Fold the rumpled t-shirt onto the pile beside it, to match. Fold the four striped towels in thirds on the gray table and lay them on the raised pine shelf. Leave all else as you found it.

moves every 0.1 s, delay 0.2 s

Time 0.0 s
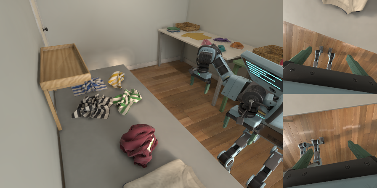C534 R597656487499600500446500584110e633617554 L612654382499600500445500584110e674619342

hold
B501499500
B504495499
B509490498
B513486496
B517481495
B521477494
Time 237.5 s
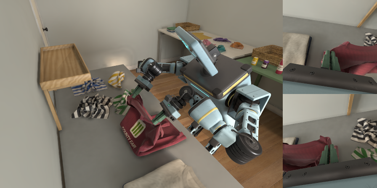C534 R487651456437565458445500583004e506646548 L518654400427564477470500595004e603643356

hold
hold
hold
hold
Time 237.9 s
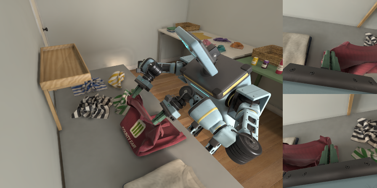C534 R487651456437565458445500583004e506646548 L518654400427564477470500595004e603643356

hold
hold
hold
hold
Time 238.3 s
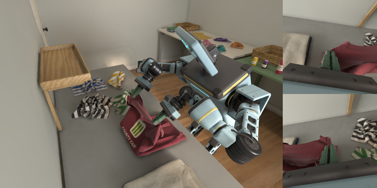C534 R487651456437565458445500583004e506646548 L518654400427564477470500595004e603643356

hold
hold
hold
hold
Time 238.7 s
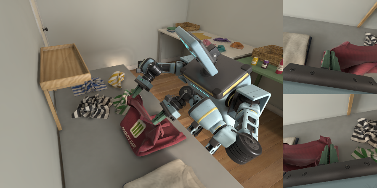C534 R487651456437565458445500583004e506646548 L518654400427564477470500595004e603643356

hold
hold
hold
hold
hold
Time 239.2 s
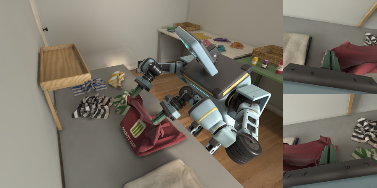C534 R487651456437565458445500583004e506646548 L518654400427564477470500595004e603643356

hold
R507504504501494499500 L506504503500506499500
R515508507503487499500 L512508506500512497500
R518509509503485498500 L515510507499515496500
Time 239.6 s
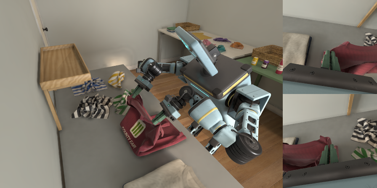C534 R489652456438565456442500581004e506646549 L519654401426565480474500596004e604644355

R517510508503485498500 L514511507499516496500
R517511508503485498500 L514512507500515496500
R517511508503485498500 L514512507500515497500
R517511508503485498500 L514511507499515497500
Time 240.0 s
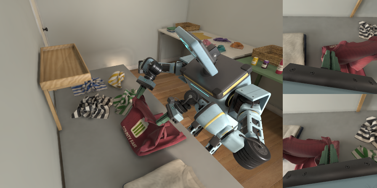C534 R496656460451569446425498566004e507649558 L525659404428569496496502600004e611647351

R517512508504484498500 L514512507499515496500
R516513508504484498500 L513512507500515496500
R516513508503485498500 L514512507500515496500e515502495
R516512508503485498500 L514513507499515496500
